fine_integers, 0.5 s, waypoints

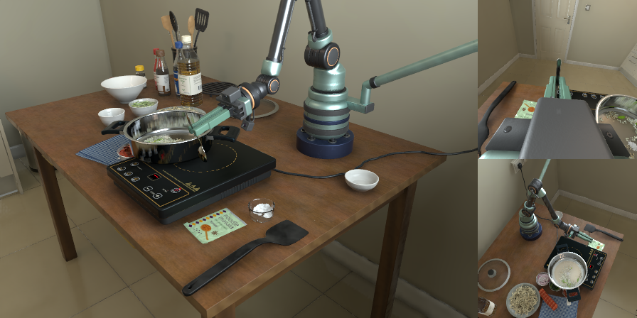R 481 11 205, 97 2 -23, 3 -100 4, 7. Camera 948 721 556, -57 -69 -45, -76 65 -3
48094,1065,20460,24587,738,19385,659

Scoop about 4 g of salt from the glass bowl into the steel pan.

43678,13161,14341,25319,3800,21285,0
